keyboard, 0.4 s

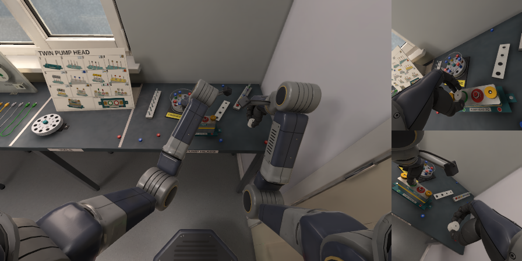R 206 443 390, 0 100 0, -1 0 100, 18, tips 14 30 124, 24 61 126, 7 63 125, -10 43 56, -22 41 51. L -2 525 494, 1 100 -1, 37 -1 -93, 25, tips 16 -27 124, 24 -66 126, 6 -66 125, -10 -40 63, -21 -38 57. Base. Head 0 52. Camera 636, 0 79 61, 100 0 0

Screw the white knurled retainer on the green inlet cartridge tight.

R> d1 x15 thumb 1 0 -1 L> w1 q19 j1 x20 thumb -1 -3 -1 index 0 7 0 middle 0 6 0 ring 0 0 3 little 0 -1 2
